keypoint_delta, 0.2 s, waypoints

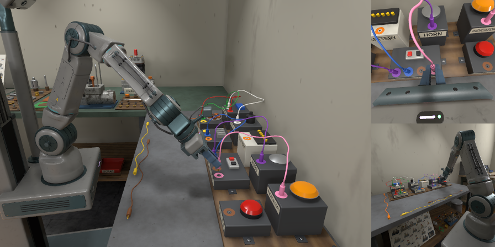R 92 400 682, 66 75 2, 4 -1 -100, 10. Camera 495, 0 37 93, 100 0 0

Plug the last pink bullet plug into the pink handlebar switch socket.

R502508499501501491500501510
